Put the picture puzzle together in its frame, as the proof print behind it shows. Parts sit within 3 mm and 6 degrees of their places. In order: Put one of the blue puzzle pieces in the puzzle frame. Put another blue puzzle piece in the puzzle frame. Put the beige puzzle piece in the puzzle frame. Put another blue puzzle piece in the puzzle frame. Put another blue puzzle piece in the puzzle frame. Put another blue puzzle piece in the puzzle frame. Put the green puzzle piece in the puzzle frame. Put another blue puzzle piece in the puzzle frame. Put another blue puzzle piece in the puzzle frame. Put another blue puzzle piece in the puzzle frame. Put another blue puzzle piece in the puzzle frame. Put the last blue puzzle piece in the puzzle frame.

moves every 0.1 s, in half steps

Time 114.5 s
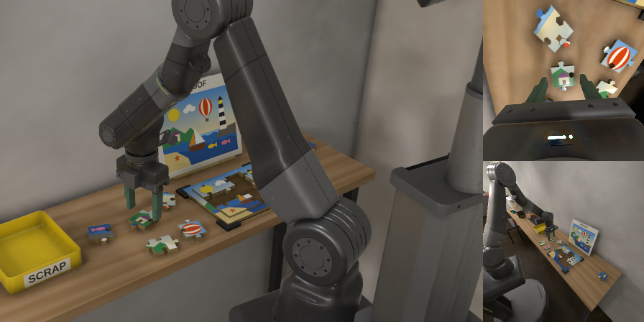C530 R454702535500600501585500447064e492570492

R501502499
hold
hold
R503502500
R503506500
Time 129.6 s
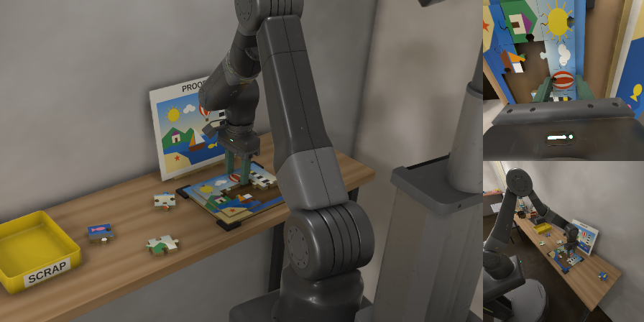C530 R506705582500600500435500576056e515576523

hold
hold
hold
R501500499
hold
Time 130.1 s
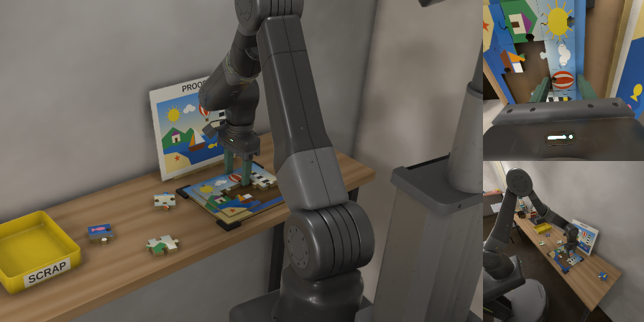C530 R506705582500600500435500576055e515576523

hold
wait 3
R500482497
R495466494500498500509
R475452477504488502500
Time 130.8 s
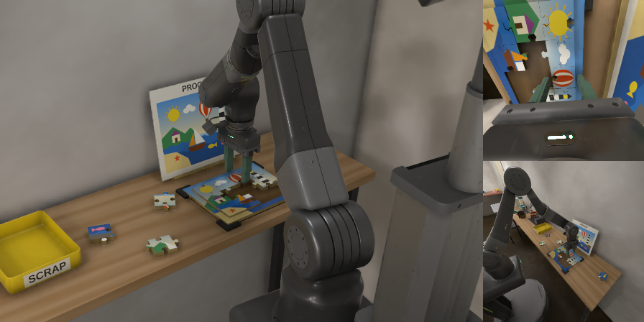C530 R505702582500600500435500576055e516574521

R449450457510476502500
R423456440518464505500
R407468430528458510500
R398476424533454513500
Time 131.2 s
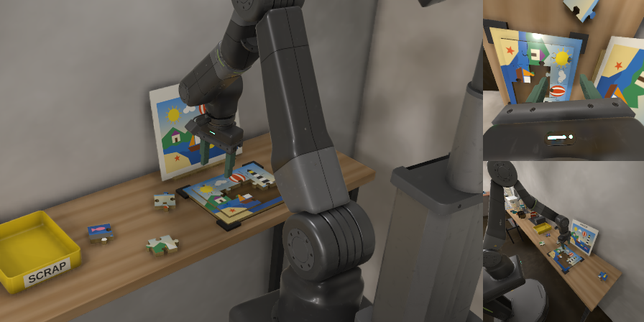C530 R490693571495599513419488557064e513566505

R397482423533454516500
R397490420525454513500
R397494417514452507500
R399500413502452496500
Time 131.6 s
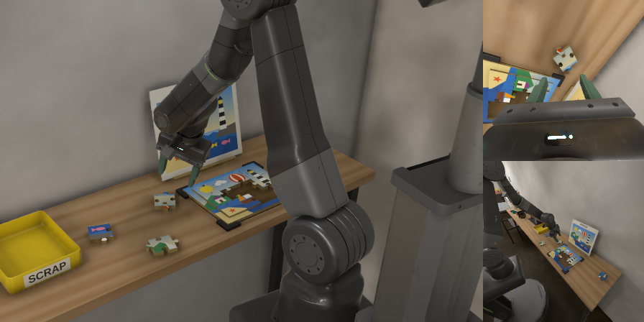C530 R468690553480594526406474522064e509561491

R403508412490454485500
R406514409480454475500
R411518411476454470500
R417522418479458473500
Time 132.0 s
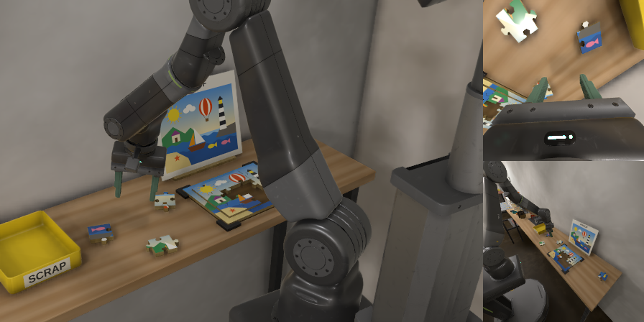C530 R447693534489599510401490490064e497565486

R428526427484462479500
R444530445490470485500
R460532461493478493500
R477530477497488497500
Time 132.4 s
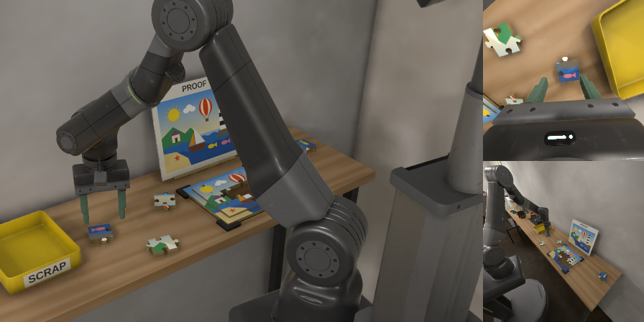C530 R434699522500600501405501468064e484572484

R491522490
R500512497500498503500
hold
hold
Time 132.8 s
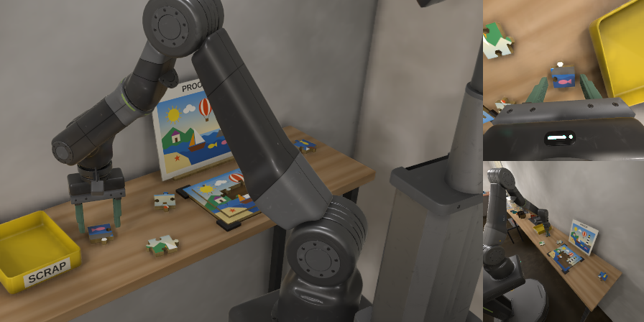C530 R433703521500600501406500465064e481574484

hold
R501502499
R500506500
R501510501
